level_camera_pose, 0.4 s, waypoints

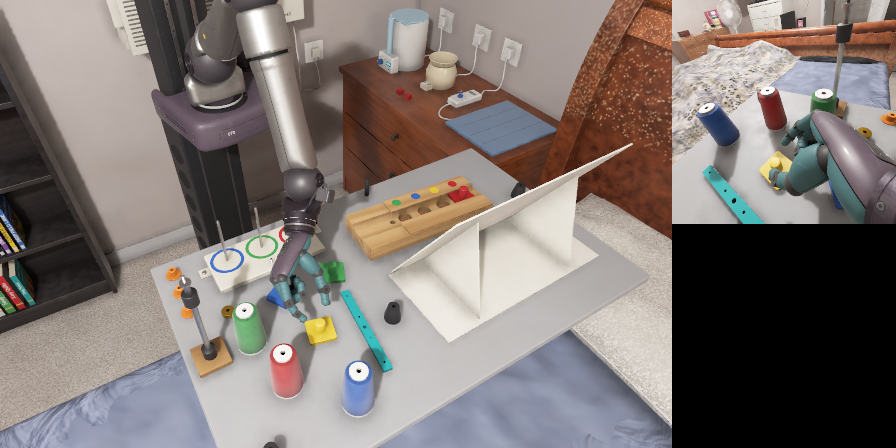R -50 695 524, 47 71 -53, -75 -1 -66, 23, tips 15 20 124, 15 74 126, 6 43 74, -10 40 66, -22 39 60. Base. Camera 754, -1 68 73, 100 1 0
R487674381547571447425499434023t500500500i500500500m500500500r500500500l500500500 B500500500

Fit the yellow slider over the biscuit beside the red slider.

R489679379547571447425499434017t500505499i500494499r500501499l501500499
